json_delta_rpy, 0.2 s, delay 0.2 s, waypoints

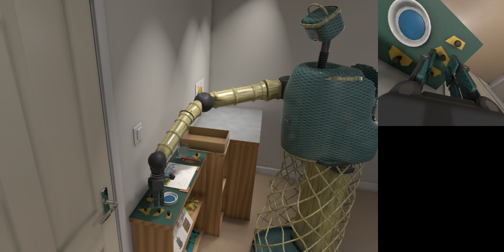R 904 54 73, -1 -1 -100, 16 99 -1, 32. Camera 1033 1161 944, -23 -89 -38, -97 24 1

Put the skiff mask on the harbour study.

{"arm": {"position": {"x": 2.3, "y": 5.9, "z": -31.7}, "rotation": {"roll": 0.2, "pitch": -0.1, "yaw": 0.5}}}
